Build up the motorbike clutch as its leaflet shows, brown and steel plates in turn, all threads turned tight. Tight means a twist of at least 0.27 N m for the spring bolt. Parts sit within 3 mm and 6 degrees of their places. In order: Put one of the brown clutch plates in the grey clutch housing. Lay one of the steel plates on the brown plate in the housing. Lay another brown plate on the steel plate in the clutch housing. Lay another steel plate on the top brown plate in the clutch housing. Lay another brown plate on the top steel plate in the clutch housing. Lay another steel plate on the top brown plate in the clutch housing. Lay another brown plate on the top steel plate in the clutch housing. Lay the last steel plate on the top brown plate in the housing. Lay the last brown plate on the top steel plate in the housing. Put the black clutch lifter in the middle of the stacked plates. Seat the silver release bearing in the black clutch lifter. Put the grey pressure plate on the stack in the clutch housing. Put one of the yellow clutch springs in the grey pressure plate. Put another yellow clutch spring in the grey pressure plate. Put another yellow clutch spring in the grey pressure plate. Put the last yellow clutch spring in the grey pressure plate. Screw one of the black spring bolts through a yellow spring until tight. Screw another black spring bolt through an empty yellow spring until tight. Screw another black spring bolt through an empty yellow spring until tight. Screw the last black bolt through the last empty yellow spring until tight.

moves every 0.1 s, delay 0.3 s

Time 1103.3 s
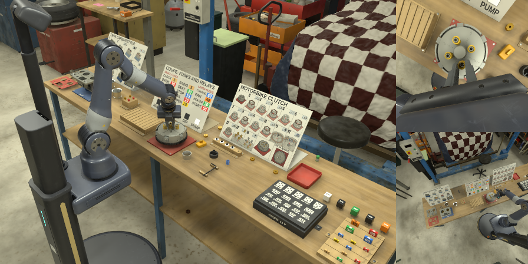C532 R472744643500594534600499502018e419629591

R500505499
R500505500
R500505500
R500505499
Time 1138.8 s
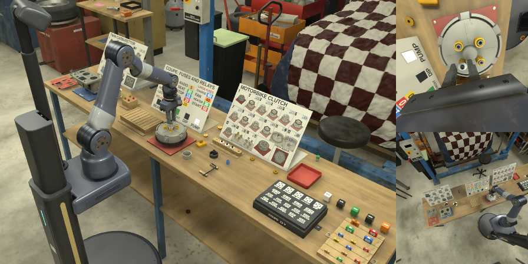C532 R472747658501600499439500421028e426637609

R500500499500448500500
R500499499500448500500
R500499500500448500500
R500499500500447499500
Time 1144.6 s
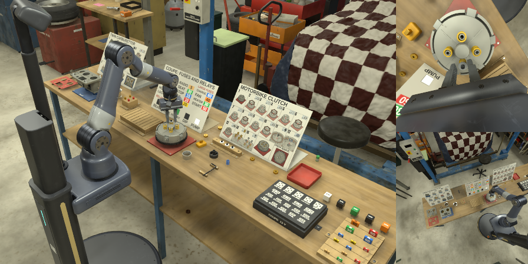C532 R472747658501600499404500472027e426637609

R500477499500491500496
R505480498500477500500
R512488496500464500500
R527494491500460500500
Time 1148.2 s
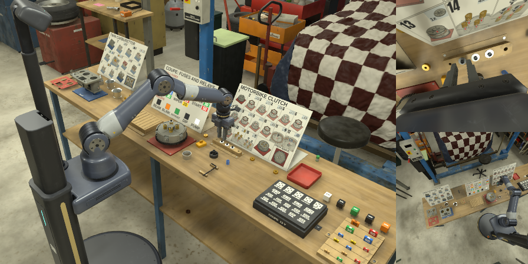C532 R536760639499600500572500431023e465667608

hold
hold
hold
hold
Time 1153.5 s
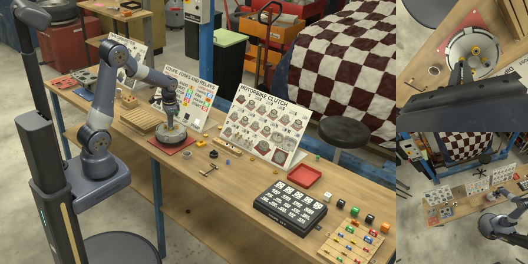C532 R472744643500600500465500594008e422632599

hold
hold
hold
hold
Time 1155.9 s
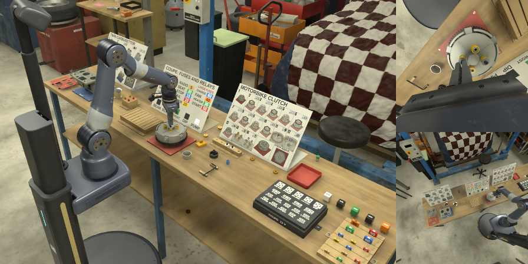C532 R472741642500600500465500594009e420631598

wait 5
R501500499
hold
hold
hold
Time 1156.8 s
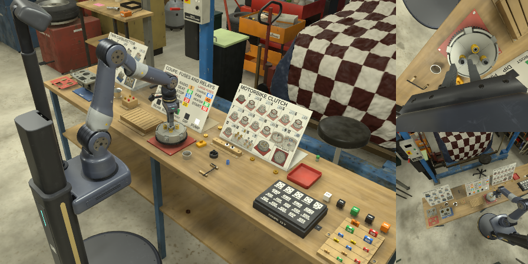C532 R472741642500600500465500594028e420631598

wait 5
R499505500
R498511500
R499513500
R500510500
R500505499
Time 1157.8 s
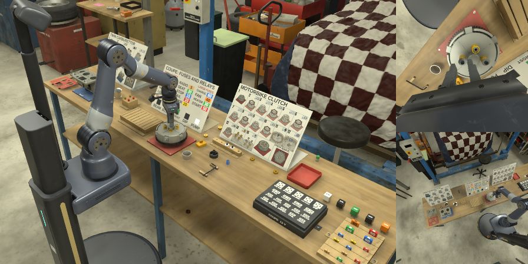C532 R472742642500600500465500594028e421631598

hold
R500500499
hold
R500500500500500500472
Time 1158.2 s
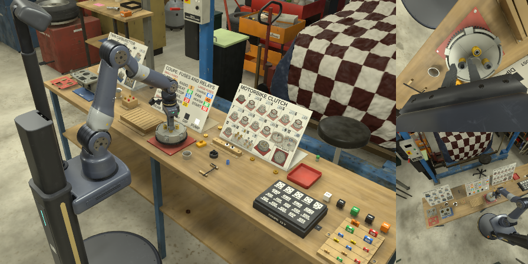C532 R472746642500600500465500594028e423632600

hold
hold
hold
hold
hold
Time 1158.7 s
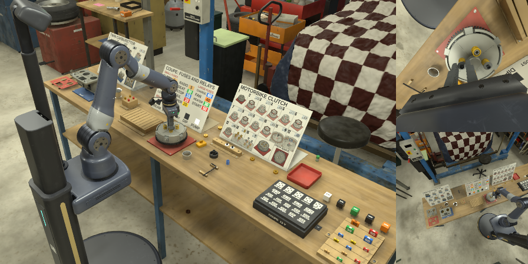C532 R472746643500600500465500594020e423632600

R500500499500522500500
R500500499500545500500
R500500499500553500500
R500500499500553501500
R500500499500552501500
R500500499499552500500
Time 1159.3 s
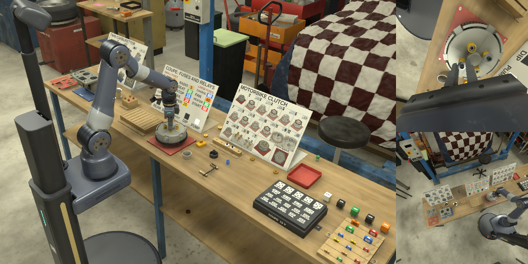C532 R472746643500600500508500600020e423632600

R500500499499554500500
R500500499500554500500
R500500499500553501500
R500500499500553501500
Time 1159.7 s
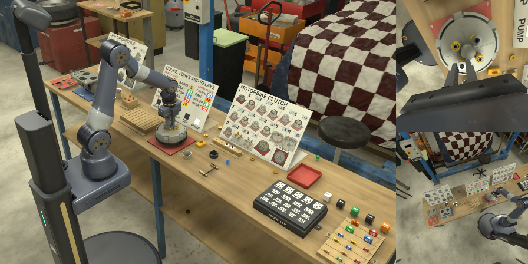C532 R472746643500600500570500571020e423632600

R500500499500553500500
R500500499500553500500
R500500499500553501500
R500500499500553501500
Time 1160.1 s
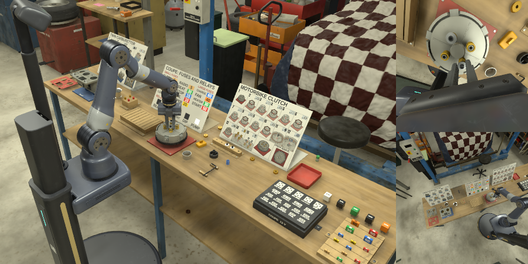C532 R472746643500600500599500488020e423632600

R500500499500553500500
R500501499500553500500
R500501499500552500500
R500501499500553500500
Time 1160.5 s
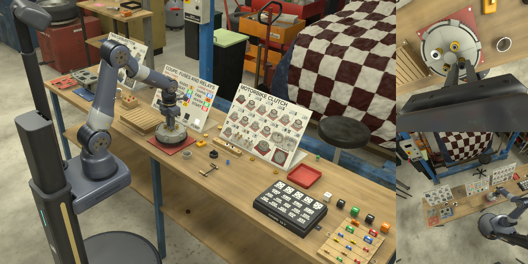C532 R472746643500600499559499419020e423633600

R500501499500554500500
R500501499500553500500
R500501499500553500500
R500501499500553500500
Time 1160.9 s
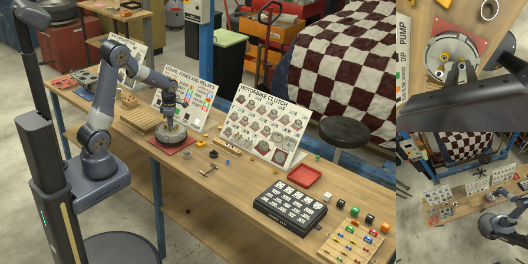C532 R472746643500600499482499402020e423633600

R500501499500553500500
R500501499500553500500
R500501499500553500500
R500501499500553500500
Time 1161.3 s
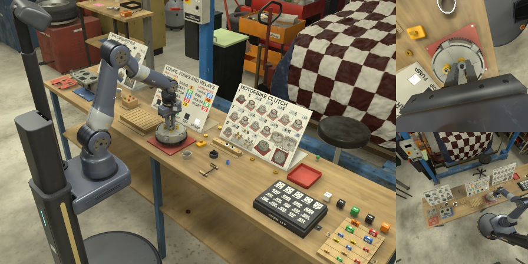C532 R472746643500600499416500445020e423633601

R500501499500553500500
R500501499500549500510
R500500499500532500507
R500500499500508500500
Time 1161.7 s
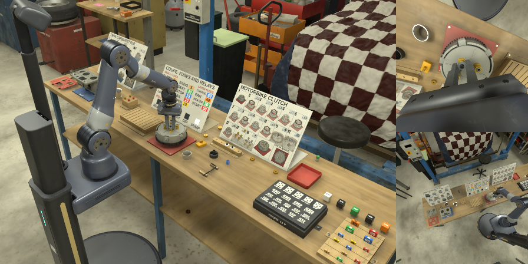C532 R472746643500600499403500523020e423633600

R500499499500480500500
R500499499500457500500
R500499499501447500500
R500499500501446500500
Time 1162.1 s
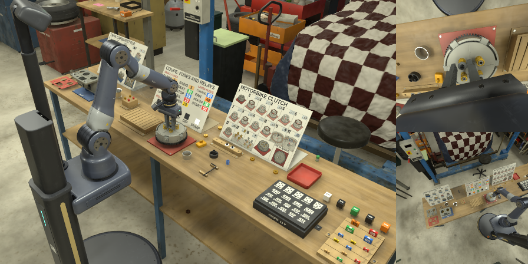C532 R472747642500600499415500553027e423633600

R500500500500446500500
R500500499500446500500
R500500499500446500500
R500499499500445499500
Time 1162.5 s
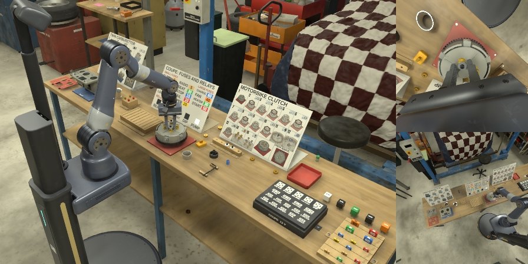C532 R472746643500600500403500476027e423632600

R499499500501446500500
R499500499501446500500
R500500499500446500500
R500499499500446500500
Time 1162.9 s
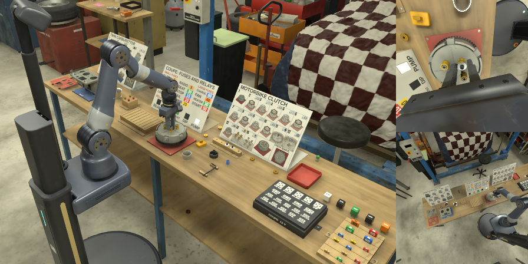C532 R472746642500600499452500412027e423633600

R500500500500446500500
R500500499500446499500
R500500499500447499500
R500499499500446500500
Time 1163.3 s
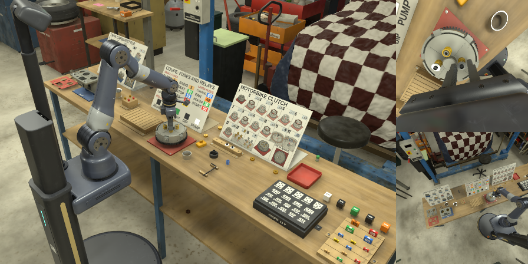C532 R472746642500600500532500405027e423633600

R500499500500446500500
R500500500500446500500
R499500499500446500500
R500499499500446500500
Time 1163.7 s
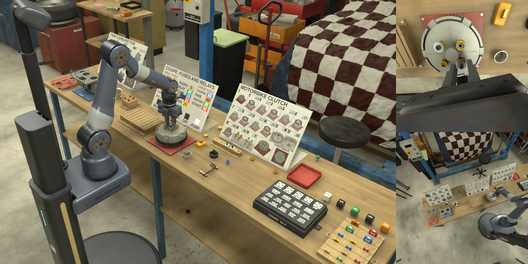C532 R472747642500600499591500459027e423632600

R500499499500446500500
R500500499500446500500
R500500500501446500500
R500499500501446500500
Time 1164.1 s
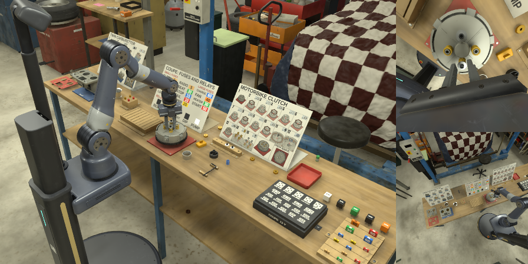C532 R472746642500600499592500539027e423633600

R500499499500446499500
R500500499500446499500
R499500499500445500500
R500500499500449500474
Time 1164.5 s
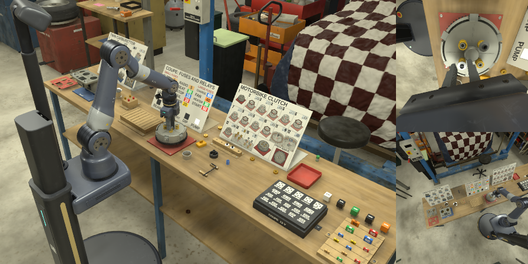C532 R472746643500600500534501594027e423633600

R500499500501467500500
R500499500501488500500
hold
R500499499500500500500
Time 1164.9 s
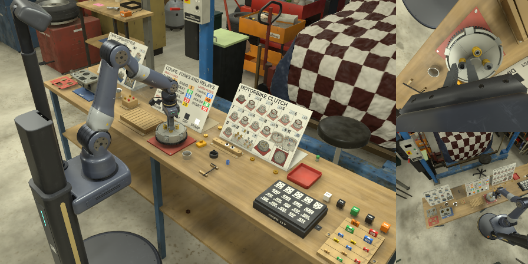C532 R472747643500600499459501591020e423633600

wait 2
R500499499500523500500
R500499499500546500500
R500499499500553500500
R500499499500554500500
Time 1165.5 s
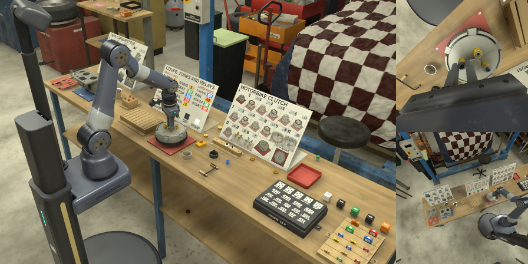C532 R472747643500600500454500589019e423633600

R500499499500555500500
R500499499500554500500
R500500499500554501500
R500500499500554501500
